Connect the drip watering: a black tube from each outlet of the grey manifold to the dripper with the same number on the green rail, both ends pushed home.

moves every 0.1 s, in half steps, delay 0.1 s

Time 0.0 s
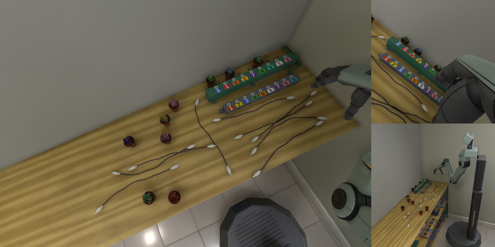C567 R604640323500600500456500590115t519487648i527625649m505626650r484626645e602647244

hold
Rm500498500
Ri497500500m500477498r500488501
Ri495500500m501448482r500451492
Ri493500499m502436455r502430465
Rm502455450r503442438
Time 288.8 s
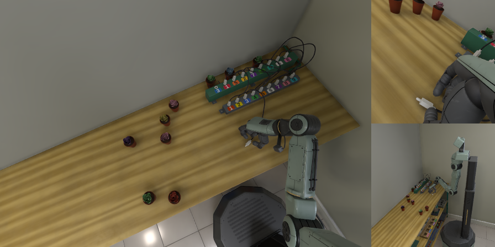C567 R552707309491596474433513573013t522534629i523580631m508553589r486548580e573673224

R496520498
R501512498500500500500i501495500
Ri501495500
Ri501495500
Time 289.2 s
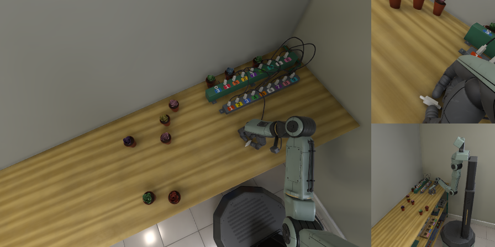C567 R551711309491596473433514573006t522538629i524574631m508553589r486548580e572674222

Rt500501500i500495500
Rt500502500i500495500
Rt500504500i500495500
Rt500505500i501494500
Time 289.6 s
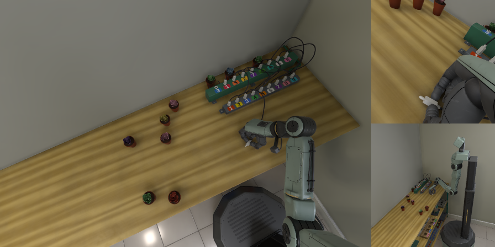C567 R551710309491596473433514573002t522540629i524568631m508553589r486548580e572674222

Rt501503498i501497498
Ri501497497m500500498r500500498
Rt501505497i501495497m500500497r500500497
hold
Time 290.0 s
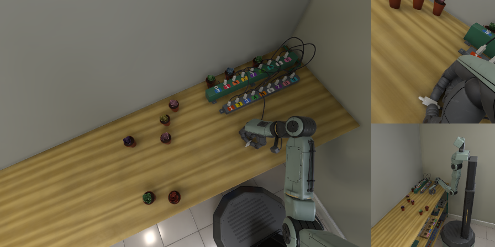C567 R551710309491596473433514573000t523540629i525567631m508553588r486548579e572674222

Rm500500498r500501498
R500498500t500506498i501494497m500500498
R500492500t500507498i501493497r500500499
R499484502t500507497i501493496r500500499
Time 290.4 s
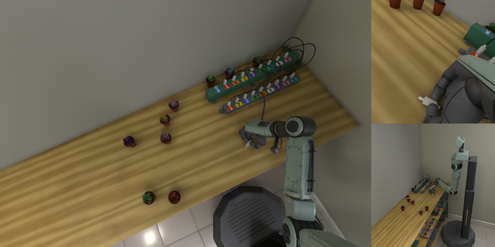C567 R551710309491596473433514573000t522541629i525567631m508553585r486549576e572674222

R499472502501500498500t501508497i501492496m500500499
R496462503504498497500r500500499
R492452512512496494500i502491495m500500499
R490442522519494489500t501509496i502490494r500500499
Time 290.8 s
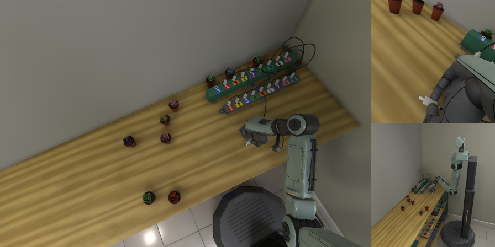C567 R551703310493597476433513573000t522542629i524567632m508553584r486549575e572673224

R484434530526492483500
R481432535529490481500t501510495i502489493m500500499
R481432535529490481500
R481434535529490481500t501511495i502488493m500500499r500500499
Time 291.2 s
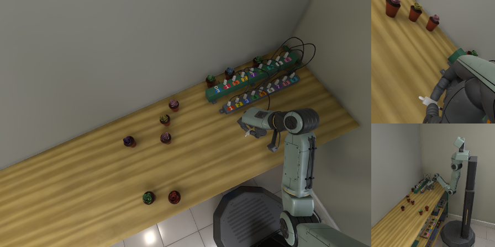C567 R548689317507600495430508571000t523541629i525566632m508553584r486549574e571673227

R479434539529490481500
R477434544530492479500t501512494i503487492m500500499r500501499
R472436549531496477500
R469440552531498477500t501513494i503486491m500500499r500500499
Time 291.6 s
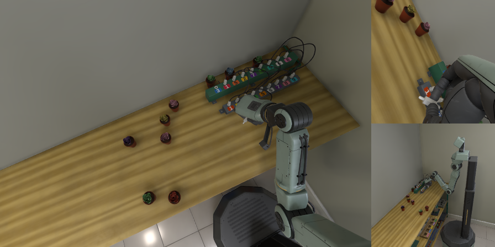C567 R544674328522596519426504567000t523542629i527566632m508553583r486550573e568672234

R467442555529502476500
R465442561529504476500t502515493i501485490m500500499r500500499
R461448564529506476500
R460454565527508475500
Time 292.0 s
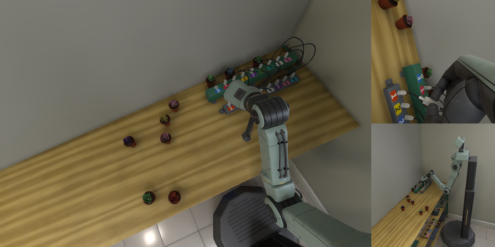C567 R537661341539584538428502569000t522542629i524566632m508553582r486550572e562669242

R462464566527510475500t502516492i504484489m500500499r500500499
R463476569525510474500
R463490569524510472500t502517491i504483488m500500498
R464502571524512472500
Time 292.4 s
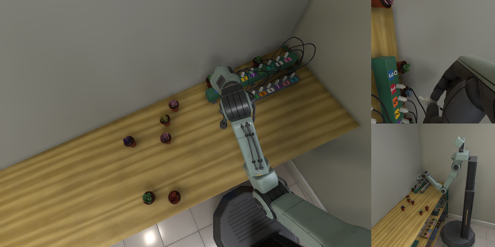C567 R529653357558566548434502575000t522542629i524566632m508553581r486550571e552665250

R465518570524512474500t502518490i504482487r500501499
R468532567521512474500
R474556559517510477500t502519490i504481486
R479576550514506480500
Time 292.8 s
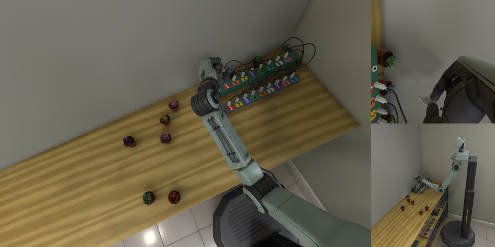C567 R523656372574545550443502582000t522542629i525566632m508553579r486551570e544661254

R486590535511504485500t503520489i504480485m500501499r500500499
R490596522506502492500
R498588510504500497500t503521488i504479484
R501570503
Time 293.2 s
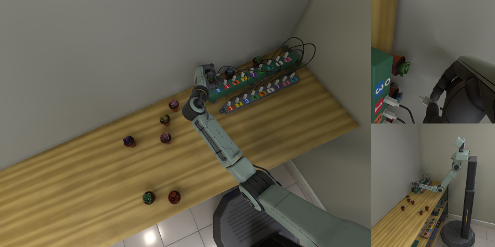C567 R520674379580534550446502584000t523542629i525566632m508554578r486551570e541660256

R502552501500500500500t503522488i505478484m500500499r500500499
R503538499t503523487i505477483
R503524499
hold
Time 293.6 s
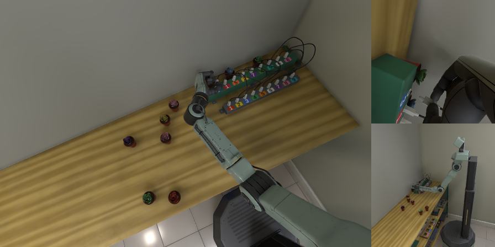C567 R520684379580533550447502585000t523542629i525566632m508554578r486551569e541660256

R500502500t504524486i506476481m500500499r500501499
hold
hold
hold
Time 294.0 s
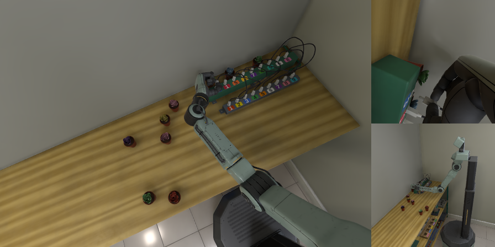C567 R520685379580533550447502584000t523542629i525566632m508554577r486552568e541660256

hold
hold
R502510501
R502520501
R501520503
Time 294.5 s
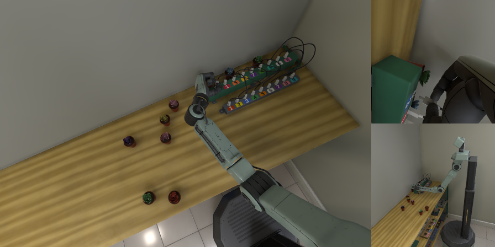C567 R520686379580533550447502585000t523542629i525566632m508554577r486552568e541660256

R499516502
R500512500
R501512498
hold
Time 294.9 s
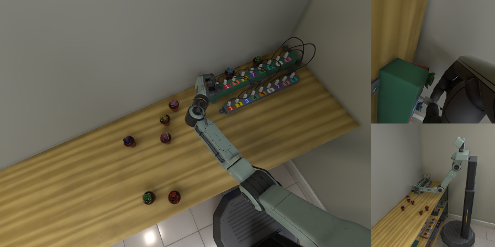C567 R520689379580533550446502584000t523542629i525566632m508554577r486552568e541660256

hold
hold
R498516495
R495522491
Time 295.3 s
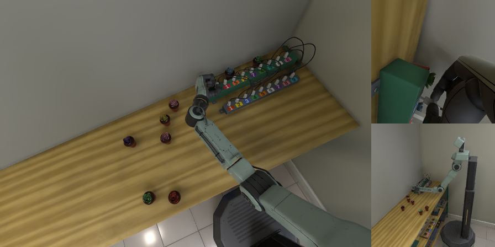C567 R520689379580533550446501584000t523542629i525566632m508554577r486552568e541660256

R498526490
R498528490
R500532491t505525485i506476482m500500499
R502536492
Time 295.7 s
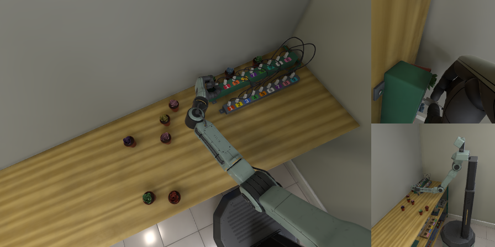C567 R519691378580533550446500584000t520542629i524567632m508554577r486552568e541660255

R503540493
R503542493
R505538494
hold
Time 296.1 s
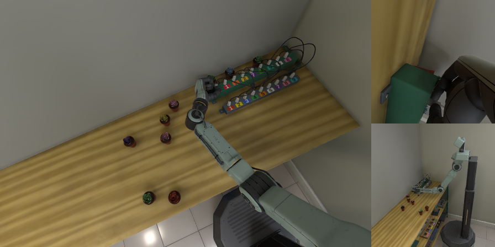C567 R519693378580533551446500584000t518543628i524567633m508554576r486552568e541660256

hold
R502520496
R501510498
R500502500
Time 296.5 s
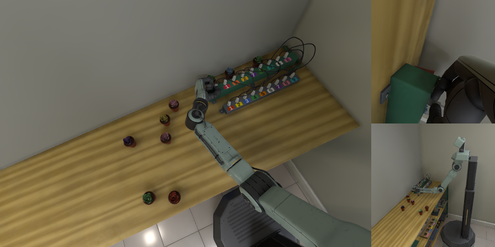C567 R519693378580533550446500584000t518543628i524567633m508554576r486552568e541660255

R500496500
R500496500
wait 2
R500500500t503513494i503486492
R500502500t499500500i500499500
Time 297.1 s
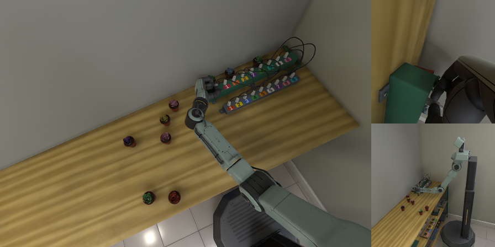C567 R519692378580533550446502584000t520543629i524567633m508554576r486552568e541660255

Rt500499500i499500500
R500502500i499501500
Rt500499500
R500498500t500499500i500502500
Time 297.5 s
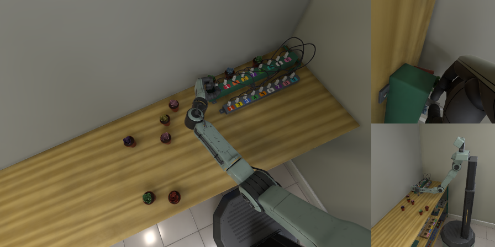C567 R519692378580533550446502584000t520542629i524568633m508554576r486552568e541660255

R490492493t500495500i499506499m500500501r500500501
R478484485t501491500i498511498m500499506r500498505
R466480479t502490502i499510498m500498509r500499506
R456476472t502495500m500498509r500499506
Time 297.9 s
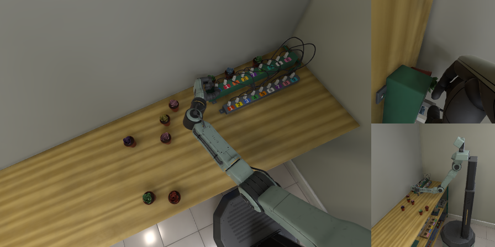C567 R517691377580533550447502584008t520537629i523574632m508553578r486551569e540660255

R442464464i500501499m500500507r500499506
R430454456t501502499m500501505r500498505
R431442459r500499504
R440438463
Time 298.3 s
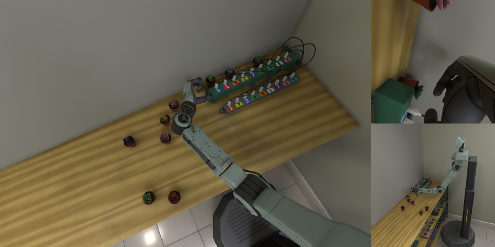C567 R504683369580533550446502584015t522532629i523580630m508552588r486549578e535659253

R456444472
R469454481
R477464487
R483472490
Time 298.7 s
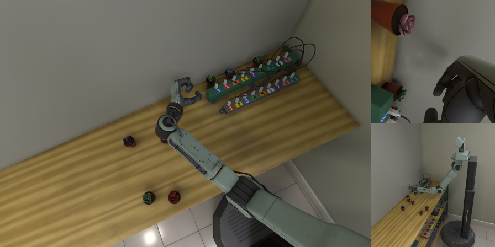C567 R494671362580533550446502584014t522533629i523580630m508553589r486549580e529657252

R492486494
hold
hold
hold
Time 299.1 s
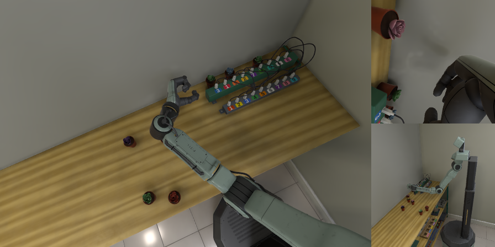C567 R492667361580533550446502584014t522533629i523580630m508553589r486549580e527656252

hold
hold
hold
hold
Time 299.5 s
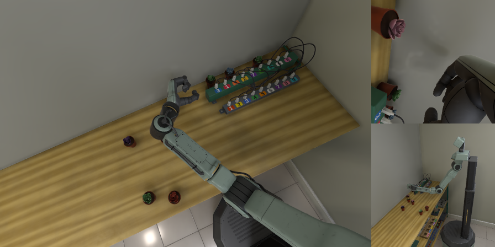C567 R492667361580533550446502584014t522533629i523580630m508553589r486549580e527656252

hold
hold
hold
hold
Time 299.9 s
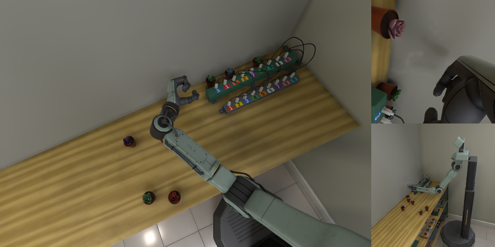C567 R492667361580533550446502584014t522533629i523580630m508553589r486549580e527656252

done
